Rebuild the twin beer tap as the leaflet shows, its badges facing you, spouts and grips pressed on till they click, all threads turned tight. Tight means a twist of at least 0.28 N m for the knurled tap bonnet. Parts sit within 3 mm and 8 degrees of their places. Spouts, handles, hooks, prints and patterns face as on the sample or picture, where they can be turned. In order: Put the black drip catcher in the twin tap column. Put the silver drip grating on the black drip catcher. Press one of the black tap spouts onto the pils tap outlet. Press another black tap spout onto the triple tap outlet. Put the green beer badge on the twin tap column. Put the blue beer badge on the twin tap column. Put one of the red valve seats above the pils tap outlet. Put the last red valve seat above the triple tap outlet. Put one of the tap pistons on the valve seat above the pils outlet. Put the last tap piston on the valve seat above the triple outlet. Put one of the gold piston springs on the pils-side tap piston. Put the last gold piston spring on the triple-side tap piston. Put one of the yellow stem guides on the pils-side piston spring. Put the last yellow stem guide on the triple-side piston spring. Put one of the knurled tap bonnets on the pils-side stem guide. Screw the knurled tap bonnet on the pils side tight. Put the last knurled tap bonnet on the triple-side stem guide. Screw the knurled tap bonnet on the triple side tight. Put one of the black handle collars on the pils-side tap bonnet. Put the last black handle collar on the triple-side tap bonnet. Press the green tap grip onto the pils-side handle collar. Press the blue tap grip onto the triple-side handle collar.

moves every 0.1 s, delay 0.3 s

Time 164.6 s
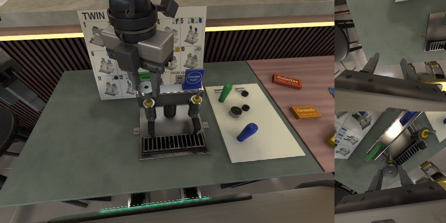C555 R488560306500600500591500458041e560496308 L425557295500600500597500475060e373523250 E494555

R500512499
R500508500
hold
hold
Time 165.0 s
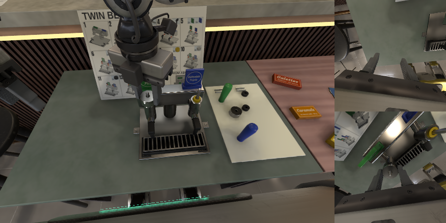C555 R488568306500600500591500458041e559500310 L425557295500600500597500475060e373523250 E494555

R501501500500522500500
R501501500500544500500
R501501500500553500500e496486494
R501501500500553499500
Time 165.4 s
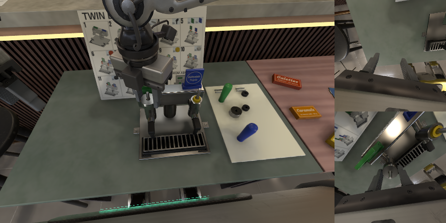C555 R488569306500600500589500455041e559500310 L425557296500600500597500475060e373523250 E494555

R501501500500554499500
R501500500500554500500
R501500500500554500500e495485492
R501500499500554499500
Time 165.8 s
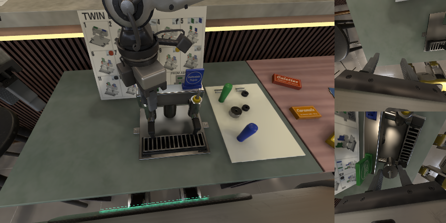C555 R488569306500600500534500406041e558494307 L425558296500600500597500475060e373523250 E494555

R501500499500554499500
R501500499500554500500
R501500499500554500500e492483489
R501500499500554500500
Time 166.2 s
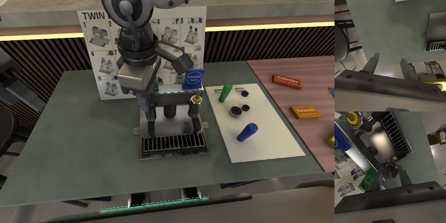C555 R488569306500600500457500410041e556488304 L425558295500600500597500475060e373523250 E494555

R501500499499554500500
R501500499499554500500
R501500499500554500500
R500500499500553500500e487483483
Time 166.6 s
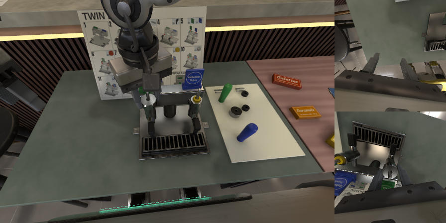C555 R488569307500600501406500467041e553482300 L425558296500600500597500475060e373523250 E494555

R500500499499553500500
R500500499500554500500
R500500499500554500500
R500500499500550500500
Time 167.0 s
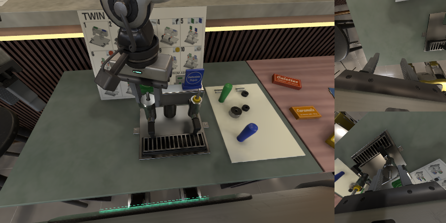C555 R488569306500600500410500543041e548475293 L425557295500600500597500475060e373523250 E494555

R500499499500532500500
hold
hold
hold
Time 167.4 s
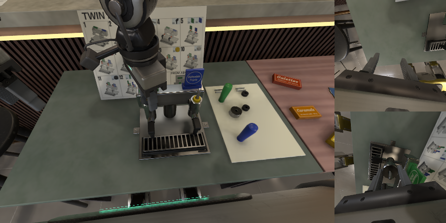C555 R488569306500600500462500593041e542470287 L425557295500600500597500475060e373523250 E494555

R500500499500500500510
hold
hold
R500500501500499500500
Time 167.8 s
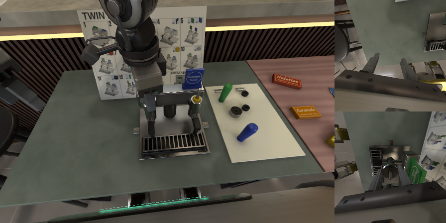C555 R488569306500600500467500594051e542470287 L425557295500600500597500475060e373523250 E494555

hold
R499500500
R499500499500488500500
R499500499500467500500
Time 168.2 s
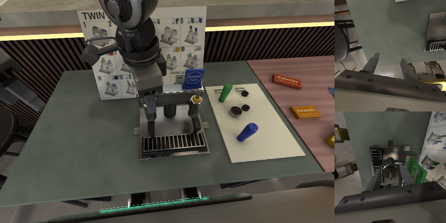C555 R488569306500600500466500594051e542470287 L425557295500600500597500475060e373523250 E494555

R500500500500451500500
R501500501500446500500
R500500500500445500500
R500500500500445500500
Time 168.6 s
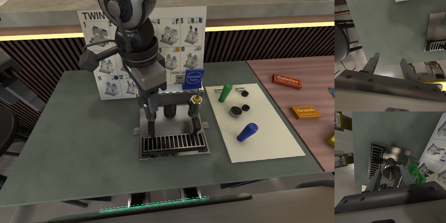C555 R488569306500600500431500573051e545473291 L425557295500600500597500475060e373523250 E494555

R500500500500445500500
R500500500500446500500
R500500500500446500500
R500500500500445500500e507514510
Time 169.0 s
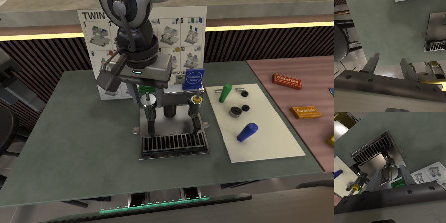C555 R488569306500600500400500500051e551480298 L425557295500600500597500475060e373523250 E494555

R500500500500445500500
R500500500500445500500
R500500500500446500500
R500500500500446500500
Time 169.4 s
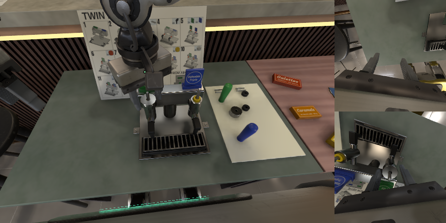C555 R488569306500600500431500428051e555487303 L425557295500600500597500475060e373523250 E494555

R500500500500445500500e504512507
R500500500500445500500
R500500500500445500500
R500501500500445500500
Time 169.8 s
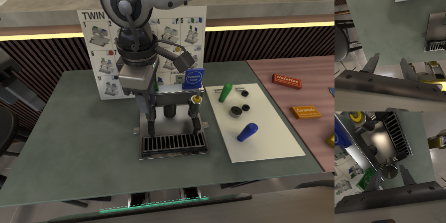C555 R488569306500600500503500400051e557493307 L425557296500600500597500475060e373523250 E494555

R500500500500445500500e503512505
R500500500500445500500
R500500500500446500500
R500500500500446500500e501509503
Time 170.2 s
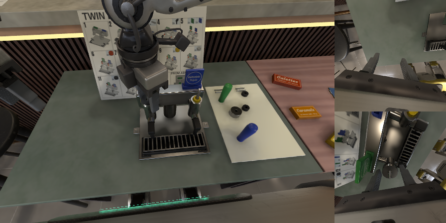C555 R488569306500600500575500433051e559499309 L425558295500600500597500475060e373523250 E494555

R500500500500445499500
R500500500500445499500
R500501500500445500500
R500500500500445500500e502509503
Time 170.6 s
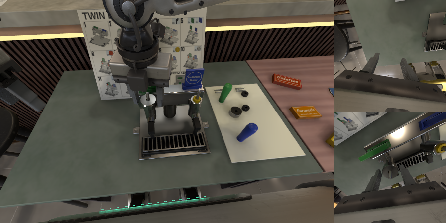C555 R488569306500600500600500507051e559503311 L425557295500600500597500475060e373523250 E494555

R500500500500457500500
R499500499500479500500
R500500500500494500500
hold
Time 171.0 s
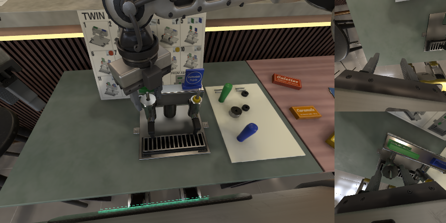C555 R488569306500600500568500573051e560508312 L425558296500600500597500475060e373523250 E494555

hold
R500500500500501500487
hold
hold
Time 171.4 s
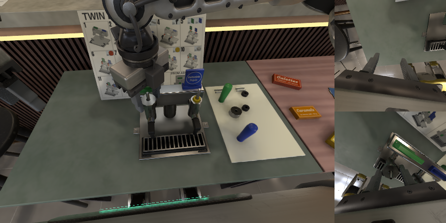C555 R488569306500600500564500577051e560508312 L425558295500600500597500475060e373523250 E494555

hold
R499500499500503500495
R499500499500522500500
R499500499500543500500e498490497
R499500499500553500500
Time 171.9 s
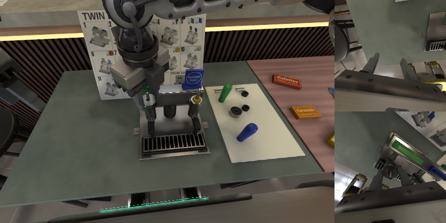C555 R488569306500600500565500576041e560508312 L425558295500600500597500475060e373523250 E494555

R499500499500555500500
R500500499500556500500
R500500499500556500500e499488496
R500500499500555500500
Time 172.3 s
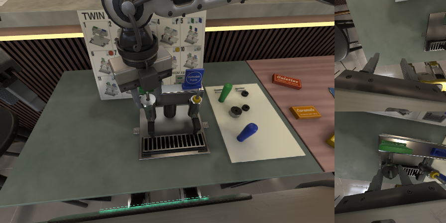C555 R488569306500600500597500526041e559504311 L425557295500600500597500475060e373523250 E494555

R500500499500555500500
R500500499500555501500
R500500499500555500500e498486494
R500500499500555500500
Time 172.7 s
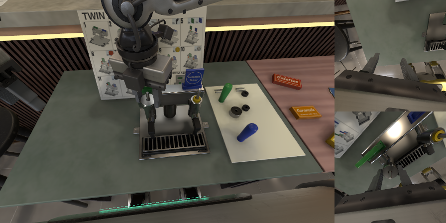C555 R488569306500600500585500447041e558499310 L425557295500600500597500475060e373523250 E494555

R500500499500555500500
R500500499500555500500
R500499499500555500500e495484492
R500499499500555500500
